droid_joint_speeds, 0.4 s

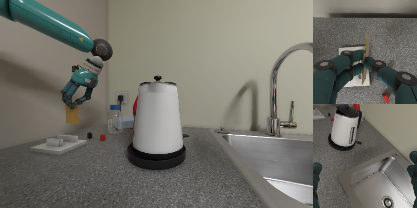R joints 62 61 -5 122 106 -70 65, 403 -91 295, 27 87 -42, 93 -12 36, 126, tips 0 -75 146, 12 74 147, -12 74 147. L joints 39 131 -37 117 -80 97 39, 221 582 152, -31 46 -83, 88 47 -6, 0, tips 0 6 144, 12 -6 146, -12 -6 146. Torso joints 478. Base. Head 46 0. Camera 171 65 153, 70 72 0, 72 -70 0

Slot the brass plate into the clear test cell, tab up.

[0.00, 0.00, 0.00, 0.00, 0.00, 0.00, 0.00, 0.00, 0.000, 0.000, 0.000, 0.000, 0.000, 0.000, 0.000, 0.000, 0.000, 0.09, 0.07, -0.15, 0.02, -0.28, -0.36, -0.63, 1.00, 0.000, 0.000, 0.000, 0.000, 0.000, 0.000, 0.000, 0.000, 0.000, 0.000, 0.000, 0.000, 0.000, 0.00, 0.00]
